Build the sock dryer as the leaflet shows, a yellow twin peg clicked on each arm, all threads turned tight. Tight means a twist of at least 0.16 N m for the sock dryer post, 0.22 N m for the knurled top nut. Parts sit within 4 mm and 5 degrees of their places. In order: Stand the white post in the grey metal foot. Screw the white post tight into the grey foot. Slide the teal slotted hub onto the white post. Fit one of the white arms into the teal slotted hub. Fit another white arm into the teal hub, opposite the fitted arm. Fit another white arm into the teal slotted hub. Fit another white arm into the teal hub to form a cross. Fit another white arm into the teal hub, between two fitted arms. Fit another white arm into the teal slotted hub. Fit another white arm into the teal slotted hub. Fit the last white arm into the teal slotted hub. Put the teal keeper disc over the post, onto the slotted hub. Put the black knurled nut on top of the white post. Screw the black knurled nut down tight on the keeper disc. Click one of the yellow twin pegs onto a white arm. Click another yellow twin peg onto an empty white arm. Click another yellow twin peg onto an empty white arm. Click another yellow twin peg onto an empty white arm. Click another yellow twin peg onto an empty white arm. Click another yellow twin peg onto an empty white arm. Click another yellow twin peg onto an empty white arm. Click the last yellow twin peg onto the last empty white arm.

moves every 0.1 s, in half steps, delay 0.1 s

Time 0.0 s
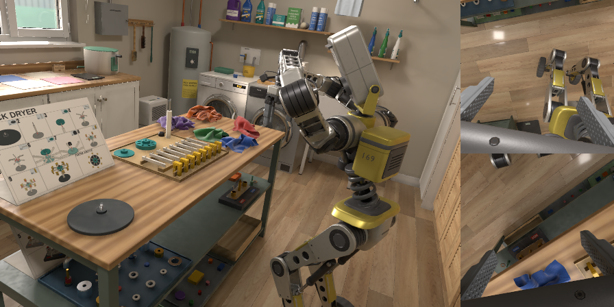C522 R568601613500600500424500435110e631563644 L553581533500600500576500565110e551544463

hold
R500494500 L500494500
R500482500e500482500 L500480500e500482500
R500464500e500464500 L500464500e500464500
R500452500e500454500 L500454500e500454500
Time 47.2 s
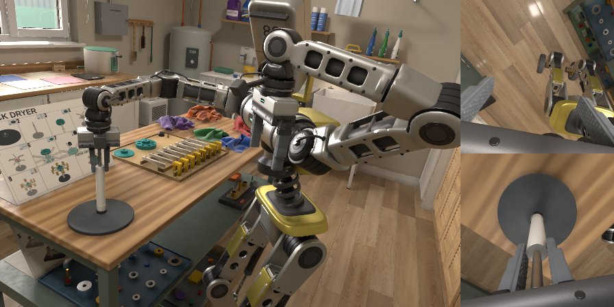C522 R416617475500600500598500522025e451560538 L526565407500600500471500596110e590527377

R498500500500564500500
R500500500500524500500
hold
hold
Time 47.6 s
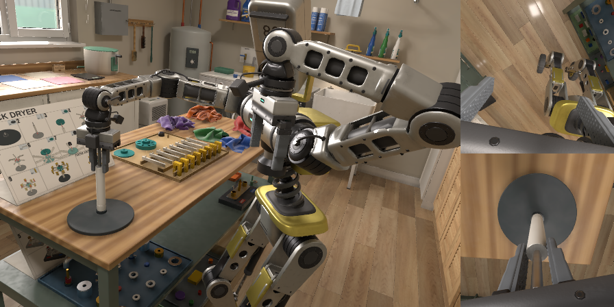C522 R416617475500600500598500483025e451559538 L526565407500600500471500596110e590527377

R500500500500498500513
hold
hold
hold
hold
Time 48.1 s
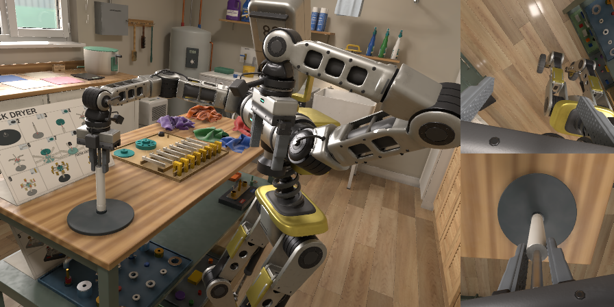C522 R416617475500600500599500483025e451559538 L526565407500600500471500596110e590527377

hold
hold
hold
R500500500500494500500
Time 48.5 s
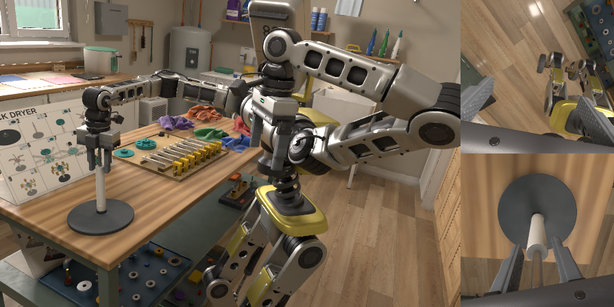C522 R416617475500600500599500483038e451559538 L526565407500600500471500596110e590527377

R500500500500456500500
R500500500500416500500
R500500500500396500500
R500500500500394500500
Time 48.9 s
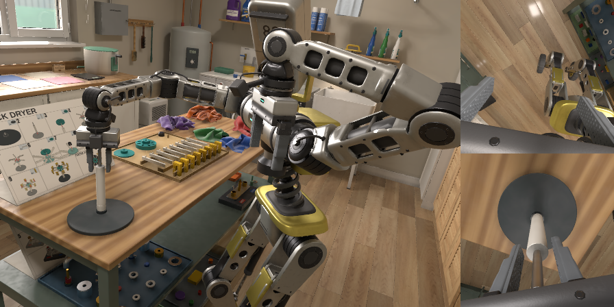C522 R416617475500600500597500525038e451560538 L526565407500600500471500596110e590527377

R500500500500394500500
R500500500500392500500
R500500500500392500500
R500500500500392500500
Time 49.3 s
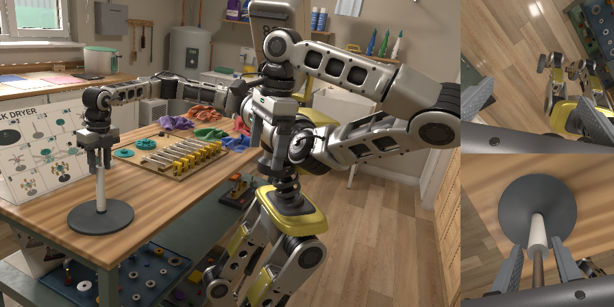C522 R416617475500600500550500587038e451561538 L526565407500600500471500596110e590527377

R500500500500394500500
R500500500500394500500
R500500500498392500500
R500500500498392500500
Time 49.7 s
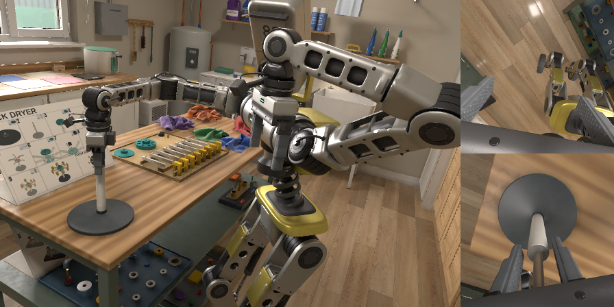C522 R416617475500600500463500593038e451562538 L526565407500600500471500596110e590527377

R500500500500392500500
R500500500500392500500
R500500500500394500500
R500500500500394500500
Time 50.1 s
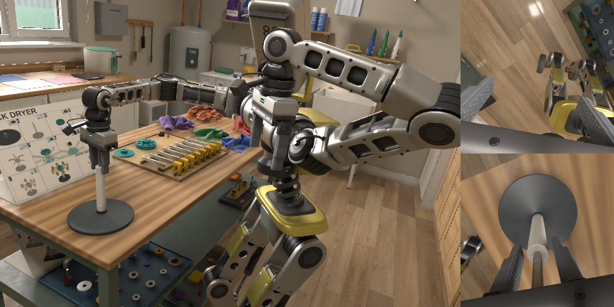C522 R416617475501600500412501547038e451563538 L526565407500600500471500596110e590527377

R500500500500392500500e502496502
R500500500500392500500
R500500500498394500500
R500500500498394500500
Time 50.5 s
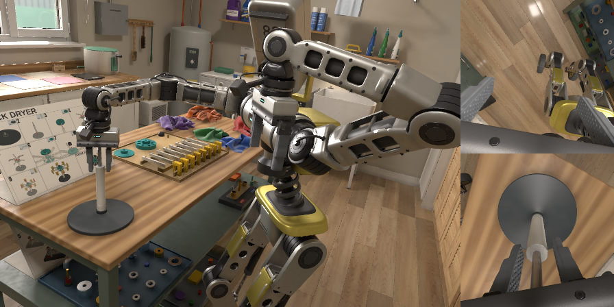C522 R416617475500600500408500461038e451563538 L526565407500600500471500596110e590527377

R500500500500392500500
R500500500500400500500
R500500500500438500500
R500500500500478500500
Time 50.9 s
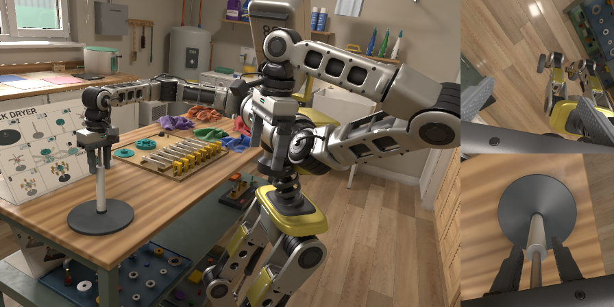C522 R416617475500600500450500414038e451564538 L526565407500600500471500596110e590527377

R500500500500496500500
hold
hold
R500500500500500500462
hold
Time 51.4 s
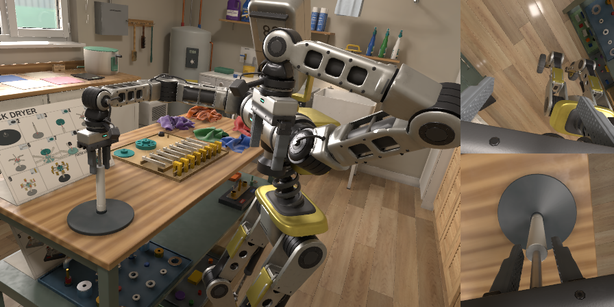C522 R416617475500600500454500411027e451564538 L526565407500600500471500596110e590527377

hold
hold
R500500498500508500500
R500500498500542500500
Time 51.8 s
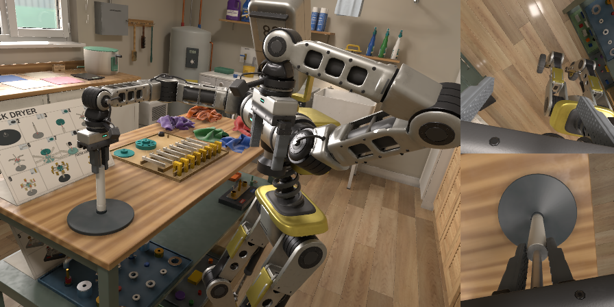C522 R416617475501600500452500412025e451564538 L526565407500600500471500596110e590527377

R500500498500580500500
R500500500500598500500
R500500500500602500500
R498500498500602500500
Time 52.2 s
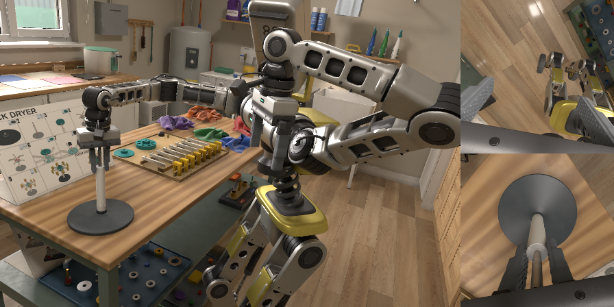C522 R416617475500600500412500452025e451564538 L526565407500600500471500596110e590527377

R498500498500602500500
R498500498500602500500e500492498
R498500498500602500500
R498500498500602500500
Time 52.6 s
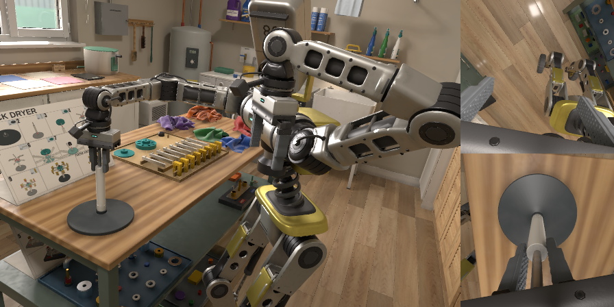C522 R416617475500600500403500526025e451563538 L526565407500600500471500596110e590527377

R498500498500602500500
R498500498500604500500
R498500498500604498500
R498500500500602498500
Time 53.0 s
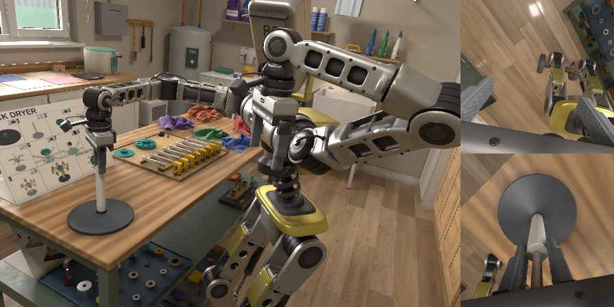C522 R416618475500600500448500585025e451562538 L526565407500600500471500596110e590527377

R498500498500598500500
R498500498500586500500
R498500500500570500500
R500500498500554500500
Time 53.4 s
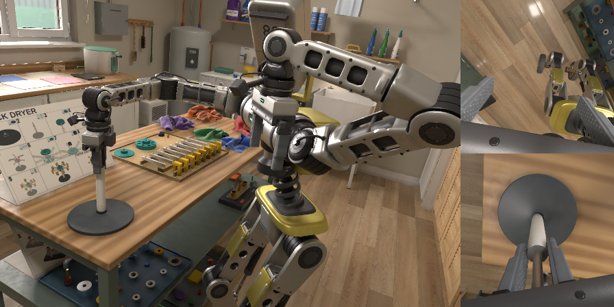C522 R416618475500600500517500599025e451562538 L526565407500600500471500596110e590527377

R500500498500540500500
R500500498500530500500
R500500498500522500500
R500500498500512500500
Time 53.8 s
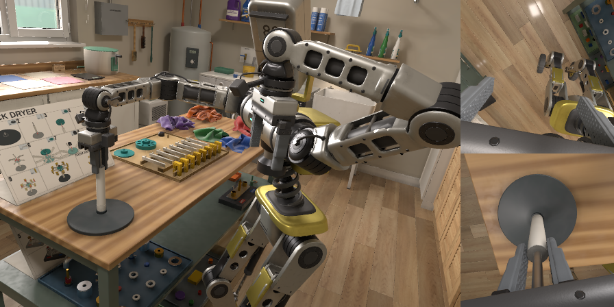C522 R416618475500600500539500592025e451562538 L526565407500600500471500596110e590527377

hold
hold
R500500498498512500500
R500500498498520500500
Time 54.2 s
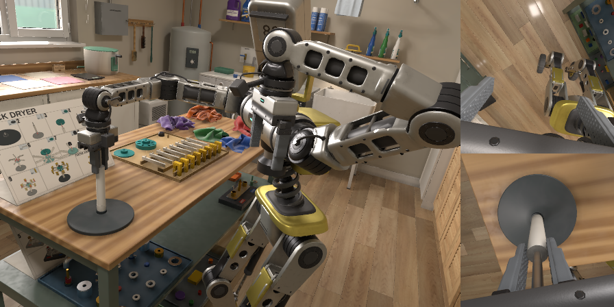C522 R416618475500600500543500590025e451562538 L526565407500600500471500596110e590527377

R500500498500516500500
hold
hold
R500500498500502500513
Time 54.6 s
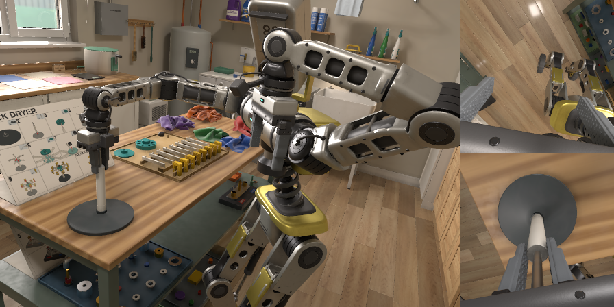C522 R416618475500600500549500587025e451562538 L526565407500600500471500596110e590527377

hold
hold
hold
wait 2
R500476500e502484500
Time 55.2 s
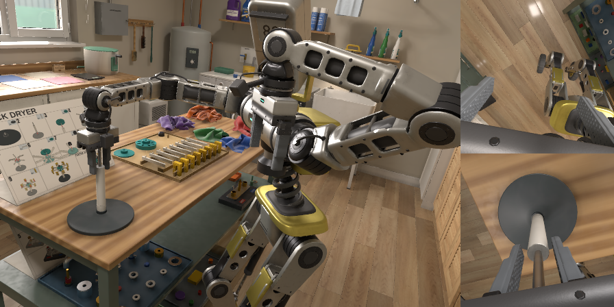C522 R416618475500600500549500587038e451562538 L526565407500600500471500596110e590527377

R500448500500500500530e504466499
R500420502e506458499
R499402504
R499392508
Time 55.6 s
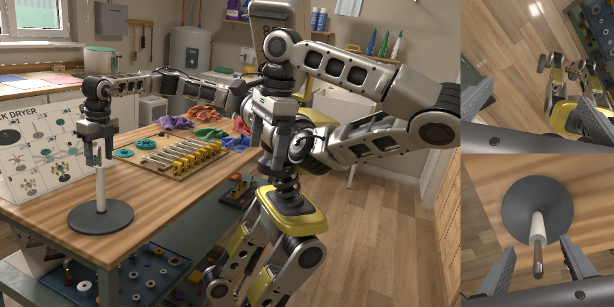C522 R416608475500600500549500587068e452556538 L526565407500600500471500596110e590527377

R499402522502500502500
R500446557
R497496592502500502500
R497526609502500502500
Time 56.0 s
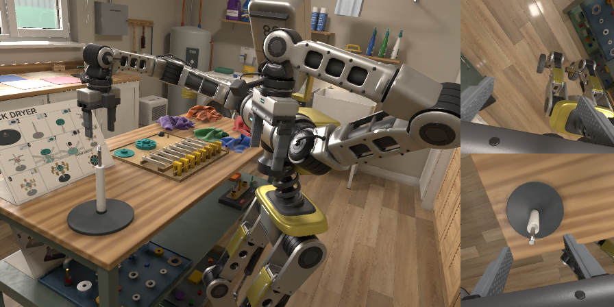C522 R416589481498600501549500587068e454547541 L526565407500600500471500596110e590527377

R499534609502500502500
R499534607
R497534607502500500500
R497536607502500502500
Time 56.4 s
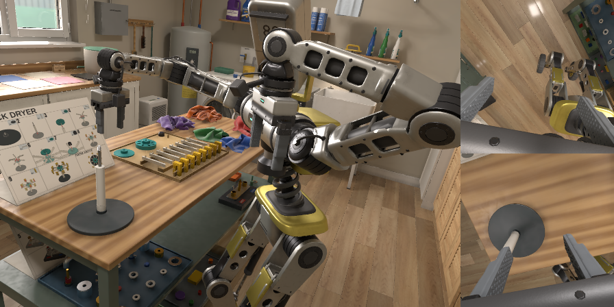C522 R415595505497600501549500587068e457552563 L526565407500600500471500596110e590527377

R500536605502500502500
R500534605
R499534607502500502500
R499536607
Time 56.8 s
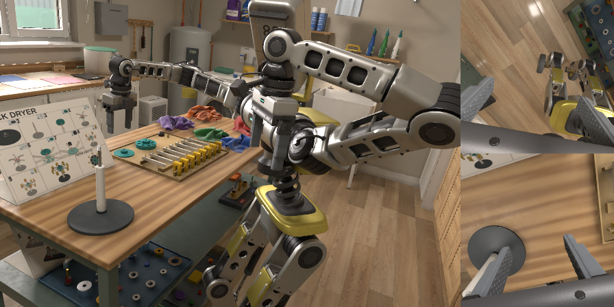C522 R415602528495600502549500587068e465557580 L526565407500600500471500596110e590527377

R497536607502500502500e547516555
R498536605e548512549
R498534605502500502500
R499534607
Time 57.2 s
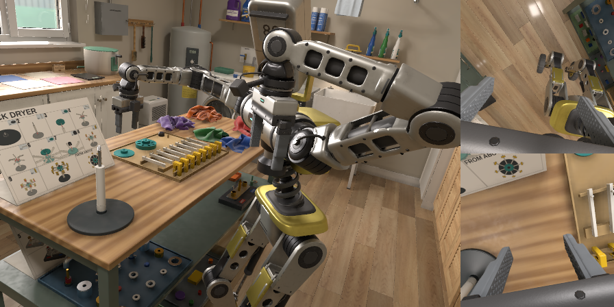C522 R415611553494600503549501587068e478562595 L526565407500600500471500596110e590527377

R499534607504500503500
R497534607
R498536605502500502500
R498536605
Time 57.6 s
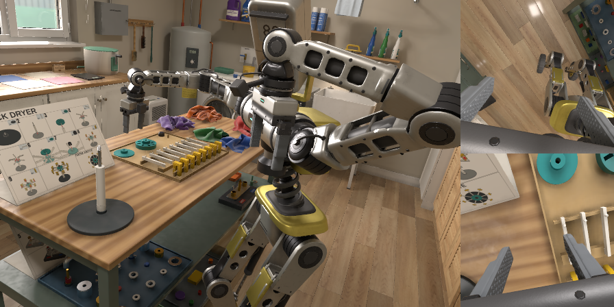C522 R414619577492600504549500587068e487566601 L526565407500600500471500596110e590527377

R499534607502500502500
R499534607
R499534607501500504500
R498536605
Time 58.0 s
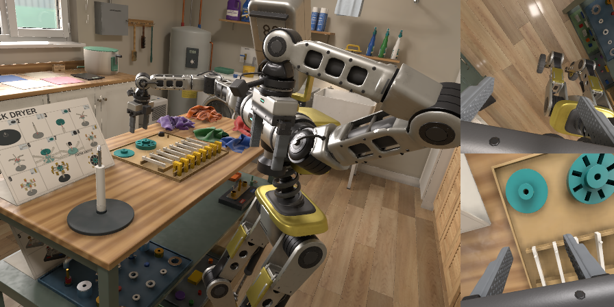C522 R414625597491600505549500587068e491567603 L526565407500600500471500596110e590527377

R498536605504502503500
R498538603
R499540597502500502500
R498540572
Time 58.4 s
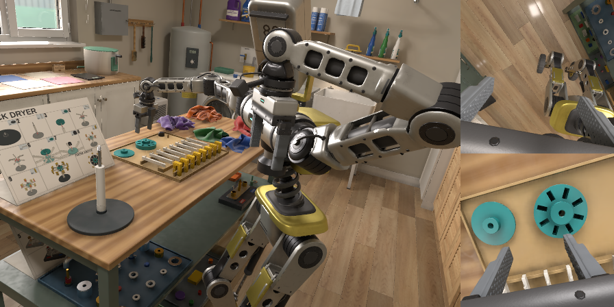C522 R414635622490599506549500587068e488569602 L526565407500600500471500596110e590527377

R498534544502500502500
R497520520502500502500
hold
hold
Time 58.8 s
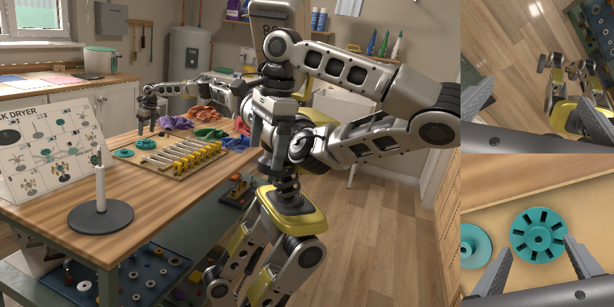C522 R414641631488599507549500587068e485571600 L526565407500600500471500596110e590527377

hold
R500524498
R502548498
R502554498
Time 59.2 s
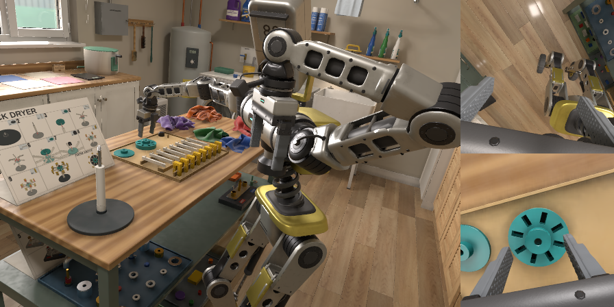C522 R414645631488599507549500587068e485573599 L526565407500600500471500596110e590527377

R500544500
R500526500e489504492
hold
hold
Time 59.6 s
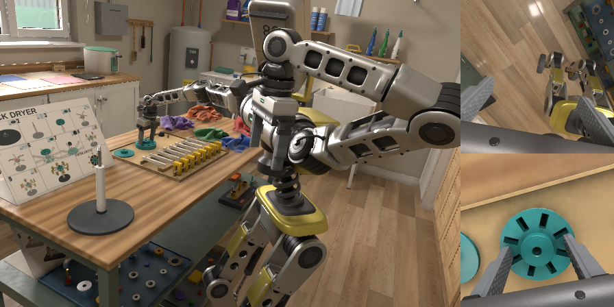C522 R414652631488599507549500587068e483575598 L526565407500600500471500596110e590527377

hold
R500500500500500500460
R500500500500500500460
R500500500500500500460
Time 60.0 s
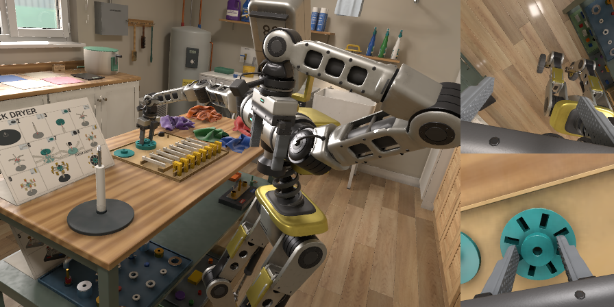C522 R414652631488599507549500587037e483574598 L526565407500600500471500596110e590527377

R500500500500500500490
R500500500500500500490
R500500500500500500490
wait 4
R501476494
R502450484500498500500
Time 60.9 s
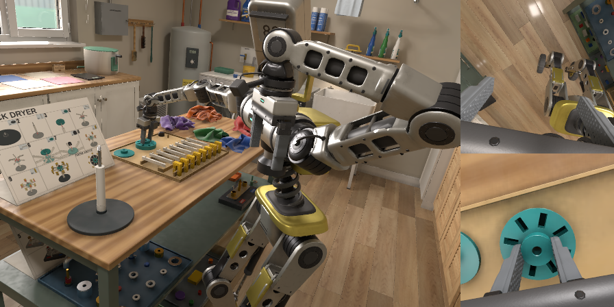C522 R414652631488599507549500587037e483574598 L526565407500600500471500596110e590527377

R502436456500496500500
R502436428500494500500
R503444409500494500500
R506452402498494500500
